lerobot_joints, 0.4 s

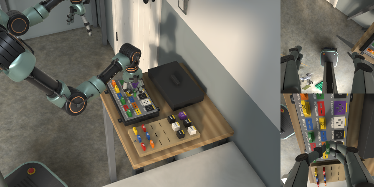R joints 22 18 83 16 -102 24, 544 -367 77, 7 -3 -100, 89 -45 7, 2, tips 0 -9 144, 12 10 146, -12 9 146. L joints 48 -20 62 -14 -111 100, 617 69 196, 0 0 -100, 0 -100 0, 126, tips 0 75 145, 12 -74 147, -12 -74 147. Torso joints 856. Base. Camera -318 -1155 1243, 53 46 -71, 66 -75 1
{"right_j1.pos": 22.4, "right_j2.pos": 18.1, "right_j3.pos": 82.9, "right_j4.pos": 15.5, "right_j5.pos": -101.6, "right_j6.pos": 23.9, "right_grip.pos": 1, "right_thumb_x.pos": 0.0, "right_thumb_y.pos": -9.2, "right_thumb_z.pos": 144.2, "right_index_x.pos": 11.5, "right_index_y.pos": 10.1, "right_index_z.pos": 145.9, "right_middle_x.pos": -11.5, "right_middle_y.pos": 9.1, "right_middle_z.pos": 146.4, "left_j1.pos": 48.1, "left_j2.pos": -19.8, "left_j3.pos": 61.8, "left_j4.pos": -14.1, "left_j5.pos": -111.0, "left_j6.pos": 99.8, "left_grip.pos": 100, "left_thumb_x.pos": 0.0, "left_thumb_y.pos": 75.1, "left_thumb_z.pos": 145.4, "left_index_x.pos": 11.5, "left_index_y.pos": -74.1, "left_index_z.pos": 146.5, "left_middle_x.pos": -11.5, "left_middle_y.pos": -74.1, "left_middle_z.pos": 146.5, "t1.pos": 855.6, "forward.pos": 0.0, "left.pos": 0.0, "turn_left.pos": 0.0}

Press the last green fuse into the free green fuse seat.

{"right_j1.pos": 27.3, "right_j2.pos": 4.3, "right_j3.pos": 78.5, "right_j4.pos": 1.8, "right_j5.pos": -101.5, "right_j6.pos": 25.2, "right_grip.pos": 0, "right_thumb_x.pos": 0.0, "right_thumb_y.pos": 29.1, "right_thumb_z.pos": 113.8, "right_index_x.pos": 11.5, "right_index_y.pos": -23.1, "right_index_z.pos": 125.3, "right_middle_x.pos": -11.5, "right_middle_y.pos": -25.4, "right_middle_z.pos": 124.1, "left_j1.pos": 48.0, "left_j2.pos": -19.8, "left_j3.pos": 62.0, "left_j4.pos": -14.1, "left_j5.pos": -111.0, "left_j6.pos": 99.8, "left_grip.pos": 100, "left_thumb_x.pos": 0.0, "left_thumb_y.pos": 75.2, "left_thumb_z.pos": 145.4, "left_index_x.pos": 11.5, "left_index_y.pos": -74.1, "left_index_z.pos": 146.5, "left_middle_x.pos": -11.5, "left_middle_y.pos": -74.1, "left_middle_z.pos": 146.5, "t1.pos": 855.7, "forward.pos": 0.1, "left.pos": 0.1, "turn_left.pos": 0.0}
